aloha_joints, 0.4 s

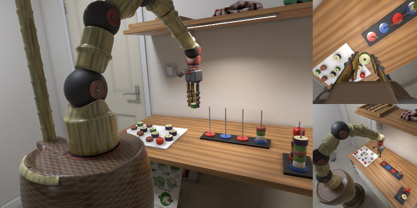R joints -1 24 25 80 0 50 23, 672 9 200, 1 1 -100, -39 -92 -1, 38. Torso joints 310. Base. Camera -320 -594 482, 73 65 -23, 65 -76 -8
[-0.010, 0.421, 0.434, 1.401, 0.009, 0.873, 0.402, 0.29, 0.310, 0.000, 0.000, 0.000]

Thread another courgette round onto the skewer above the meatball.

[0.138, 0.502, 0.384, 1.291, 0.001, 0.959, 0.178, 0.28, 0.310, 0.000, 0.000, 0.000]
